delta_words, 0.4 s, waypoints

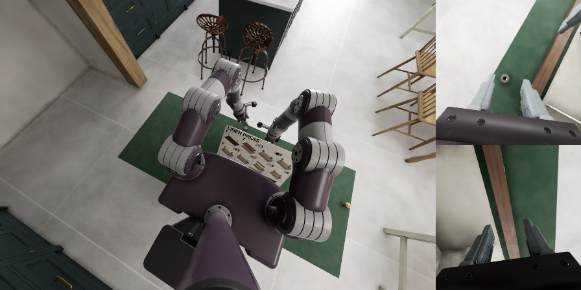R 302 848 344, -1 100 -1, 44 2 90, 53. L 185 828 489, 47 88 -6, -12 0 -99, 46. Base. Camera 940, 0 93 36, 100 0 0

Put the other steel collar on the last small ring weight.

R left 4 down 31 near 7 tipaway 1 L right 15 down 45 away 1 tipaway 0 B500500500
